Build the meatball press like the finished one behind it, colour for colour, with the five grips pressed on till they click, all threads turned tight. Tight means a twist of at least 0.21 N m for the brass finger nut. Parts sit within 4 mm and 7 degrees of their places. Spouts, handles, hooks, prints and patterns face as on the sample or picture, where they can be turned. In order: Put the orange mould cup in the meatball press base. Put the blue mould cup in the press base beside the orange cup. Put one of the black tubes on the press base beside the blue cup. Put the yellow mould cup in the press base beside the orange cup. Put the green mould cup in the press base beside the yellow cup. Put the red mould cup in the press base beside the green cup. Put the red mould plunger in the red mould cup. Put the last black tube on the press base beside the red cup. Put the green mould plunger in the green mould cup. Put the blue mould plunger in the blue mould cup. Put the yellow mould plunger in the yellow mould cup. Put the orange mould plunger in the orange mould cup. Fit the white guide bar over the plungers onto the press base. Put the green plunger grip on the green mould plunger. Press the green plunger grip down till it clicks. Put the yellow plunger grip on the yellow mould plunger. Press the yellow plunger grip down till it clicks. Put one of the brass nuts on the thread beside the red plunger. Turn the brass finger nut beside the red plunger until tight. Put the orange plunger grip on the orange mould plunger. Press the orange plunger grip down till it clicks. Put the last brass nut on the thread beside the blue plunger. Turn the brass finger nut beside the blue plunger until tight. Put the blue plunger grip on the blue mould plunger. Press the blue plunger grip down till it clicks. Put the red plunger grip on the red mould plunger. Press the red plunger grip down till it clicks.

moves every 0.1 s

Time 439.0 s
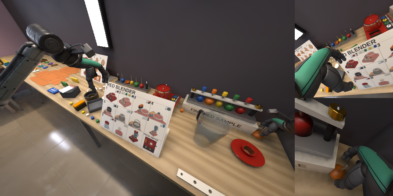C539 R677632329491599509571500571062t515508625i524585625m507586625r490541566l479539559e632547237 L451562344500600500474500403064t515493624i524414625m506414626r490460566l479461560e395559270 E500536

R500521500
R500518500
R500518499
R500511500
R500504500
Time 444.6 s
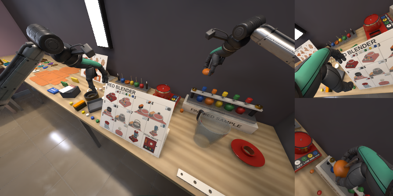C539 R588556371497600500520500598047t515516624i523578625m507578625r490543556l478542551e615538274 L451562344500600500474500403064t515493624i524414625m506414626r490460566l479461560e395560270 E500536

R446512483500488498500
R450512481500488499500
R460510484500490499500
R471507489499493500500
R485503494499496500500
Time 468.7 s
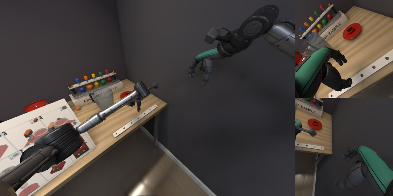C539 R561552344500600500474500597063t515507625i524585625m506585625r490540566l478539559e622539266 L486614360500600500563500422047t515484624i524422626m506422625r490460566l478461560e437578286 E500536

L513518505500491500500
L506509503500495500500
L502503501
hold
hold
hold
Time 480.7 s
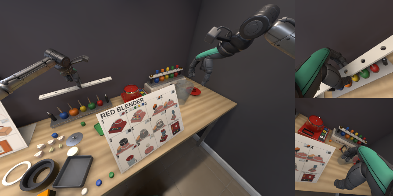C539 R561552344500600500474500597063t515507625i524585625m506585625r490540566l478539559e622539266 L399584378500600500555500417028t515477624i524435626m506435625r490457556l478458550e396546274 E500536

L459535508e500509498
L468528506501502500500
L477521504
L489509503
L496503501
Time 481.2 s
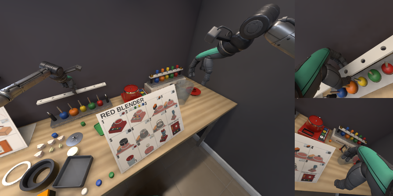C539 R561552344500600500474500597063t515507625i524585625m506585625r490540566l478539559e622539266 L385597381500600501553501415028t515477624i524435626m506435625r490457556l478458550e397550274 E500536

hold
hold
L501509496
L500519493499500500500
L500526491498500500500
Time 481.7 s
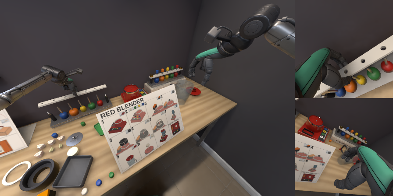C539 R561552344500600500474500597063t515507625i524585625m506585625r490540566l478539559e622539266 L384601380500600501553501415028t515477624i524435626m506435625r490457556l478458550e396551273 E500536

L500524491
L500521493499500500500
L500516496
L501512499
L500511500
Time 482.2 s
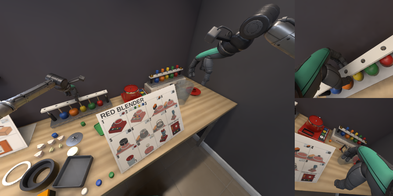C539 R561552344500600500474500597063t515507625i524585625m506585625r490540566l478539559e622539266 L385610377500600499553499415028t515477624i524435626m506435625r490457556l478458550e395554272 E500536

L500507500
L500502500
hold
hold
hold
L500501500
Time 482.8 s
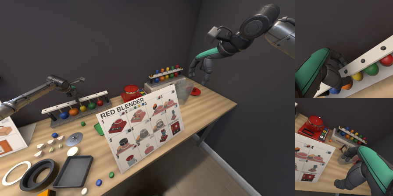C539 R561552344500600500474500597063t515507625i524585625m506585625r490540566l478539559e622539266 L384613377500600499553499415028t515477624i524435626m506435625r490457556l478458550e396555272 E500536

L499503500
L500505500
L500505500
L501505499
L500505499i499512496
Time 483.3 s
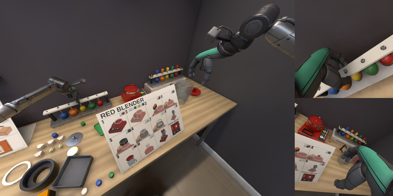C539 R561552344500600500474500597063t515507625i524585625m506585625r490540566l478539559e622539266 L384615377500600499553499415028t515477624i524435626m506435625r490457556l478458550e396556272 E500536

L500503499500501501500
hold
L500499500500500500500
hold
hold
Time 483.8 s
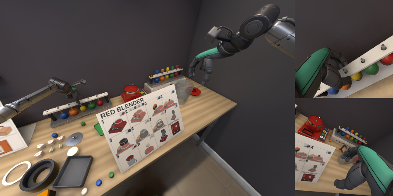C539 R561552344500600500474500597063t515507625i524585625m506585625r490540566l478539559e622539266 L384616377500600499553499415028t515477625i525435625m507435625r490457556l478458550e396556272 E500536

L501503500
L501508500
L501511499
L500510499t502482496i498508498m499508497
L500507499t501494499i499503499m500503499
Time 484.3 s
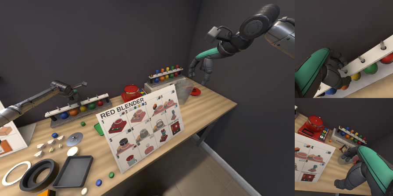C539 R561552344500600500474500597063t515507625i524585625m506585625r490540566l478539559e622539266 L384620377500600499553499415028t515478625i524435626m506434625r490457556l478458550e397558272 E500536

Lt500501500i500499500m500499500
Lt500501500m500499500
L500499500t500501500i500498500m500498500
Lt500502500i500498500m500498500
Lt500505500i500493500m500493500r500501501l500501501
Lt500507500i500490500m500491500r500501502l501503503
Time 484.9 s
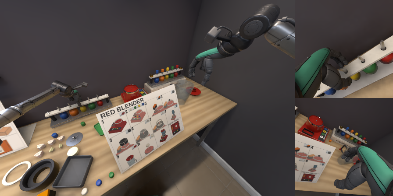C539 R561552344500600500474500597063t515507625i524585625m506585625r490540566l478539559e622539266 L384620377500600499552499415036t515482625i525430626m506430625r490457556l478458551e397558272 E500536

Lt500503500i499492500r500502506l500501504
Lr500501504l500501503
Lt500498500r500501507l501501506
Lr500501505l501501504
L500498500r500501503l501500504
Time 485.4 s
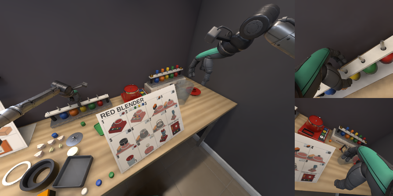C539 R561552344500600500474500597063t515507625i524585625m506585625r490540566l478539559e622539266 L384620377500600499552499415046t515484625i524422626m506423625r490460565l479461558e397558272 E500536

L500492500r500500501
L500484500r500500501l500500501
L500476499e495490499
L500473499e494486498
L500475500e496489499
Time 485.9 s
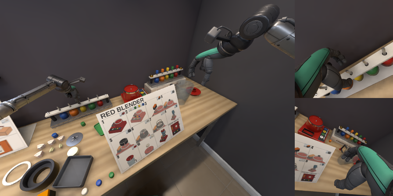C539 R561552344500600500474500597063t515507625i524585625m506585625r490540566l478539559e622539266 L384611377500600499553500415046t515484625i524422626m506423625r490460566l479461559e395554272 E500536

L501481498t500497500i500504500m500503500
L504484492t500496499i500503499m500502499
L507485483500501500500t500488498i500506499m500505499r500500498l500500498
L511484472t500497500i500502500m500501500r499500500l501500500
L516485463500501500500t500492499i499505500m500504500r500500499l500500499
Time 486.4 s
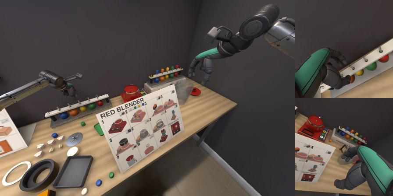C539 R561552344500600500474500597063t515507625i524585625m506585625r490540566l478539559e622539266 L388603369499600500552500414034t515476624i524428625m506427625r490460565l479461559e390551265 E500536

L518494457500501500500t500505501i500499501m500499501r500500501l500500501
L518506457i500498500
L515525465500501499500
L511540476
L508548482499501499500
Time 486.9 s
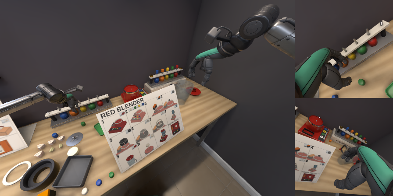C539 R561552344500600500474500597063t515507625i524585625m506585625r490540566l478539559e622539266 L395612353499600500551501414038t515480625i524426625m506426626r490460566l478461559e382550251 E500536

L506544485
L505535488500501500500
L504524491
L503512495
L501504498
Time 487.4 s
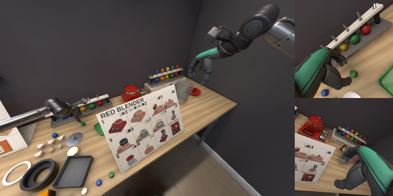C539 R561552344500600500474500597063t515507625i524585625m506585625r490540566l478539559e622539266 L397626348500600500550500413039t515480625i524426625m506426626r490460566l478461559e382553249 E500536

hold
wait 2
L499510499
L498520499e502503504
L498527499
L498525501
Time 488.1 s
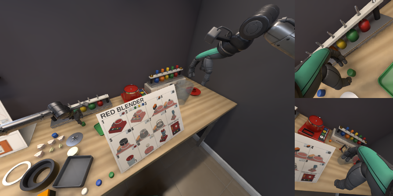C539 R561552344500600500474500597063t515507625i524585625m506585625r490540566l478539559e622539266 L396632348500600500550500413039t515480625i524426625m506426626r490460566l478461559e383554250 E500536

L499524500
L499519500
L500512499
hold
hold
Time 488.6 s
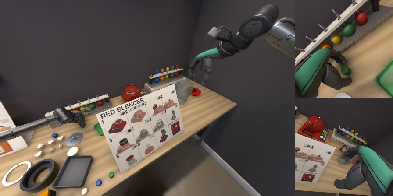C539 R561552344500600500474500597063t515507625i524585625m506585625r490540566l478539559e622539266 L396640348500600500550500413039t515480625i524426625m506426626r490460566l478461559e384557252 E500536

Lt500496500i500502500m500503500
Lt500490500i500508500m500509500
Lt500489500i500511500m500512500
Lt500496499i500501500m500502499
Lt500492498i500503499m500504498r500500498l500500499
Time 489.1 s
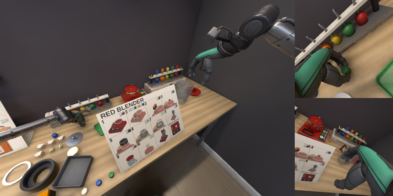C539 R561552344500600500474500597063t515507625i524585625m506585625r490540566l478539559e622539266 L396640348500600500550500413021t515471625i524434625m506435626r490460566l478461559e384557252 E500536

Lt501489497i499504499m500505498r500500497l501500497
L500499500t500494499i500503500m500504500r500500497
L500493500t500494498i500503499m500504499r500500497l501499497
L500486500t500492498i500504499r500500497
L500477500t501491498i499504499m499505498r500500497l500500498
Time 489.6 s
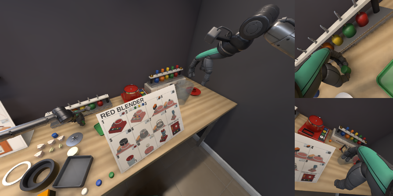C539 R561552344500600500474500597063t515507625i524585625m506585625r490540566l478539559e622539266 L396638347500600500550500413018t515469624i524435625m507436625r490460561l479460556e384556251 E500536

L500473500i499504499r500500497l500500498
L500472500t501491498m500505498l500500498
L500477499i499505499r500499497l500499498
L500486500
L500495500
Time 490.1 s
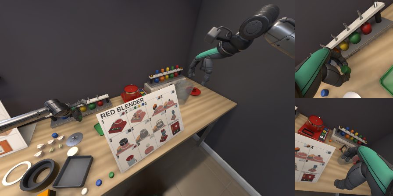C539 R561552344500600500474500597063t515507625i524585625m506585625r490540566l478539559e622539266 L396626348500600500550501413018t516468624i523435625m507436625r490459557l478460552e382552249 E500536

Lt500490497r500499499l500499499
hold
hold
L500490504r499499499
L500478509500499499500
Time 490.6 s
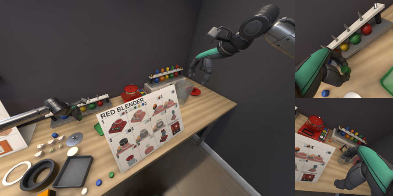C539 R561552344500600500474500597063t515507625i524585625m506585625r490540566l478539559e622539266 L396624349500600500550500413018t515468624i523435625m507436625r490458556l478459551e382552249 E500536

L500464515m499506498r500499499
L501457519
L501453522m500505498r500499500
L501455525e507494520
L501469535501499500500e513499529
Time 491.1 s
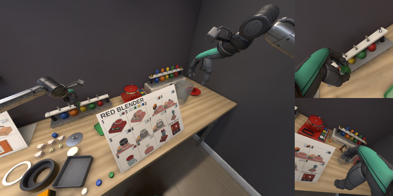C539 R561552344500600500474500597063t515507625i524585625m506585625r490540566l478539559e622539266 L396603359501600500550500414018t515468624i523435625m506436625r490457556l478458551e384550255 E500536

L502485546e521504538
L503497551501498499500t500490497
L502499549t500488497i500506499m500506498
L502500539502499500500t500487496i500507498m500507497
L501500527t500486496i499507498
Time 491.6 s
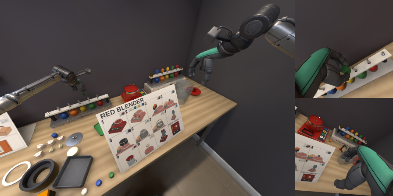C539 R561552344500600500474500597063t515507625i524585625m506585625r490540566l478539559e622539265 L398601381502600502552500415017t515468624i524436625m507436625r490457556l478458551e396552273 E500536

L500500514
Lt501488496i499505498m499506498l500500499
Lt501491497i499504499m499505498
hold
L500500500500499500500
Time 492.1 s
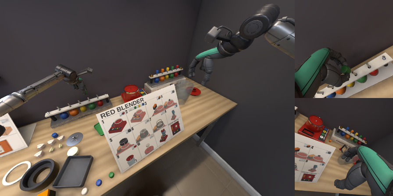C539 R561552344500600500474500597063t515507625i524585625m506585625r490540566l478539559e622539266 L398601384501600503552502415018t515468624i523435625m506436625r490457556l478458550e399552277 E500536

hold
hold
L500508500
L500515501
L501518501
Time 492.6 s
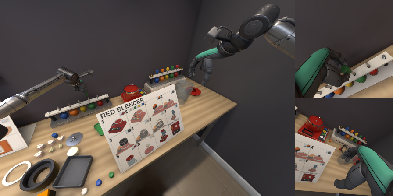C539 R561552344500600500474500597063t515507625i524585625m506585625r490540566l478539559e622539266 L398605384501600502553501415018t515468624i523435625m506436625r490457556l478459550e400553277 E500536

L501514500
L500508500
hold
hold
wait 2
L500500499501500501500
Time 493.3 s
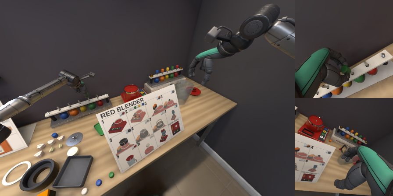C539 R561552344500600500474500597063t515507625i524585625m506585625r490540566l478539559e622539266 L398608384501600503553501415018t515468624i523435625m506436625r490457556l478459550e401555277 E500536

L500502499
L500504499
L500505500
L500506500
L500506500
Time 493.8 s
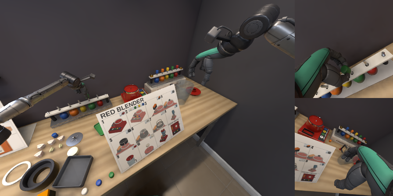C539 R561552344500600500474500597063t515507625i524585625m506585625r490540566l478539559e622539266 L398610384501600503553503415018t515468624i523435625m506436625r490457556l478459550e400556277 E500536

L500504500
hold
hold
Lt499491498m501505499
hold
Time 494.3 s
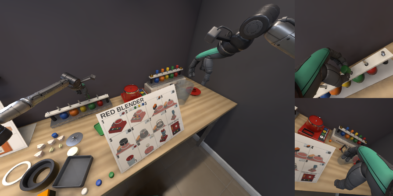C539 R561552344500600500474500597063t515507625i524585625m506585625r490540566l478539559e622539266 L398611384501600503553503415018t515468624i523435625m506436625r490457556l478459550e401556277 E500536

hold
L500501500
Lt500496499i500502499m500502499
L500501500500501500500t501500500i500499500m499500500
Lt500501500m500499500
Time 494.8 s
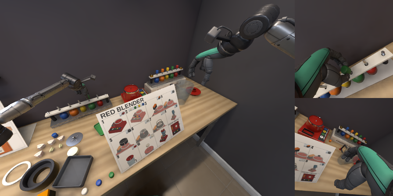C539 R561552344500600500474500597063t515507625i524585625m506585625r490540566l478539559e622539266 L398612384501600503553503415019t514469624i524435625m507435625r490457556l478459550e401556277 E500536

L500500499t500501500i500498500m500498500
Lt500502500i500498500m500498500
Lt500503500i500497500m500497500
hold
Lt500503500i499500500r500500503l500501501
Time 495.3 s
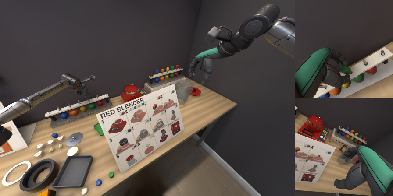C539 R561552344500600500474500597063t515507625i524585625m506585625r490540566l478539559e622539266 L398612384501600503552503415026t514473624i524431625m506432626r490457556l478459550e401556277 E500536

L500495500i500501500r500503506l501502505
L500488500498500500500t501501500r500501504l501501504
L499483502r500502506l501501506
L497485505498500501500r500501505
L497490505r500501503l500501504
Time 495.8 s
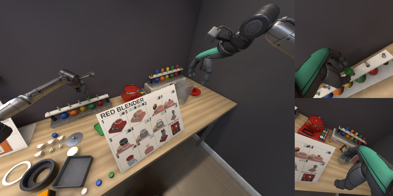C539 R561552344500600500474500597063t515507625i524585625m506585625r490540566l478539559e622539266 L397607385500600501552501415027t515474624i524432625m506431626r490460564l479461557e401554278 E500536

L499495503499500500500r500500502l500500502
L499498501
hold
Lt500495500i500504500m500506500
hold
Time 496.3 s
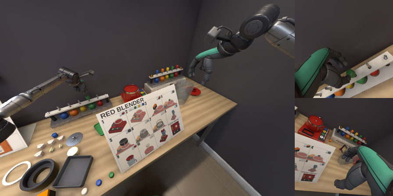C539 R561552344500600500474500597063t515507625i524585625m506585625r490540566l478539559e622539266 L397606386500600500552500415025t515473624i524433625m506433626r490460566l478461559e403554279 E500536

Lt500495500i500505500m500506500
Lt500496500i500505500m500506500
Lt500496500i500505500m500506500
Lt500496500i500505500m500506500
Lt500496500i500505500m500506500
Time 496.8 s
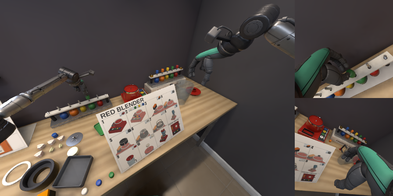C539 R561552344500600500474500597063t515507625i524585625m506585625r490540566l478539559e622539266 L397606386500600500552500415009t515466624i524441625m506443626r490460566l478461559e403554279 E500536

Lt500495500i500505500m500506500
Lt500495500i500505500m500505499
Lt500495500i500505500
Lt500495500i500504500
Lt500496499i499503499m500502499
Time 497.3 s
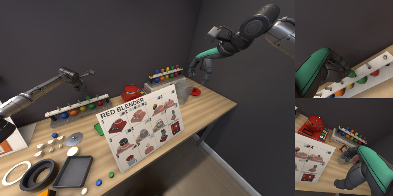C539 R561552344500600500474500597063t515507625i524585625m506585625r490540566l478539559e622539266 L397606386500600500552500415000t516460625i524448626m507449625r490460566l478461559e403554279 E500536

Lt500492497i499505498m499504498r500500498l501500498
Li499504498r500500497
Lt500496498i500502499m500502499r500500497l501500497
Lt500497499r500500497
Lr500500497l500499498
Lr500499498
L499500500l500499499
